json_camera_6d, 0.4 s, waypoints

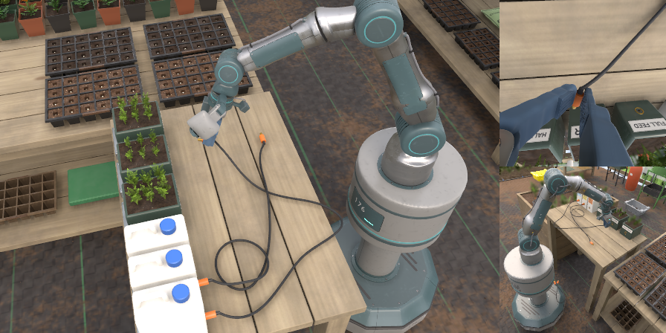R -118 -76 1411, -28 72 63, -5 65 -76, 12. Base. Camera 1973, 0 -65 -76
{"arm": {"position": [-0.118, -0.076, 1.411], "rotation": [0.959, 0.246, 0.142, -0.053, 0.646, -0.762], "gripper": 0.012}, "base": [0.000, 0.000, 0.000]}

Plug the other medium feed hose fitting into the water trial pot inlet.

{"arm": {"position": [-0.149, -0.025, 1.418], "rotation": [0.941, 0.003, 0.338, 0.277, 0.566, -0.777], "gripper": 0.000}, "base": [0.000, 0.000, 0.000]}
